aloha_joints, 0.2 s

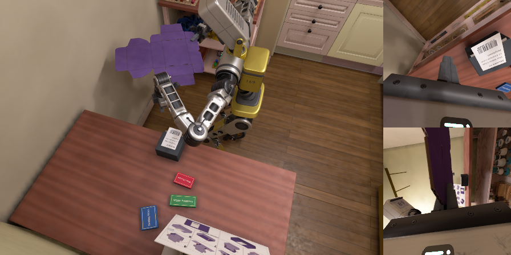R joints 74 91 -106 117 16 56 -47, 342 -208 987, 24 96 12, 14 9 -99, 3. L joints 135 82 -115 126 -81 103 -97, 329 350 1011, 9 10 -99, -64 77 2, 0. Torso joints 358. Base. Camera -63 1000 2059, 18 -48 -86, -95 -30 -3
[2.360, 1.427, -1.999, 2.206, -1.414, 1.797, -1.693, 0.00, 1.295, 1.580, -1.844, 2.049, 0.279, 0.970, -0.818, 0.02, 0.358, 0.000, 0.000, 0.000]

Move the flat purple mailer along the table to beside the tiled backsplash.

[2.363, 1.433, -1.997, 2.212, -1.414, 1.800, -1.692, 0.00, 1.294, 1.582, -1.846, 2.053, 0.283, 0.974, -0.827, 0.00, 0.358, -0.017, 0.000, 0.003]
